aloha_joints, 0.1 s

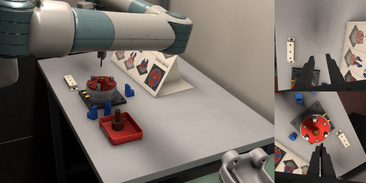R joints 77 7 -85 102 -108 78 61, 531 159 181, 9 31 -95, -56 80 21, 4. L joints 82 54 -89 96 89 -82 -45, 620 348 163, 0 -9 -100, 100 5 -1, 33. Torso joints 835. Base. Camera -148 -961 735, 53 70 -48, 80 -60 1
[1.439, 0.948, -1.555, 1.678, 1.547, -1.432, -0.790, 0.26, 1.350, 0.123, -1.480, 1.774, -1.894, 1.366, 1.056, 0.03, 0.835, 0.000, 0.000, 0.000]

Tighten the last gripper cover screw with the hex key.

[1.426, 0.933, -1.487, 1.716, 1.683, -1.434, -1.184, 0.26, 1.358, 0.205, -1.504, 1.882, -1.940, 1.245, 0.670, 0.00, 0.835, 0.000, 0.000, 0.000]
